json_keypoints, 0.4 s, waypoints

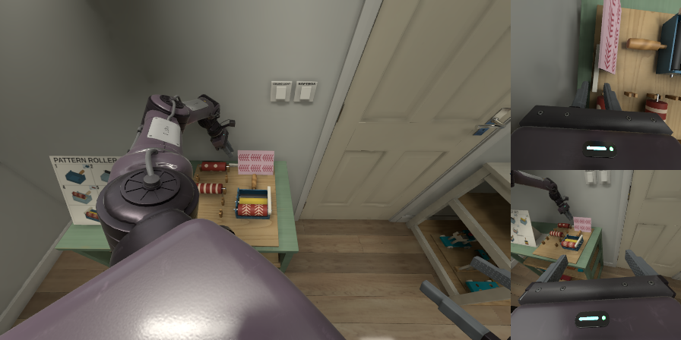R 406 -94 394, 31 85 -42, 94 -35 -2, 110. L 427 667 113, 29 -25 -92, -64 -76 0, 28. Base. Camera 103 63 739, 41 52 -75, 78 -63 0
{"right": {"points": [368.4, -195.8, 444.1, 345.1, -70.6, 394.9, 466.7, -116.5, 392.5]}, "left": {"points": [392.3, 696.9, 224.1, 411.9, 648.2, 113.5, 443.0, 685.0, 113.3]}, "base": [0.0, 0.0, 0.000]}

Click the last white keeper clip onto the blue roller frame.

{"right": {"points": [368.7, -195.9, 443.7, 345.5, -70.7, 394.7, 467.1, -116.6, 392.3]}, "left": {"points": [420.9, 673.4, 141.3, 441.3, 626.4, 30.7, 469.3, 658.1, 30.5]}}
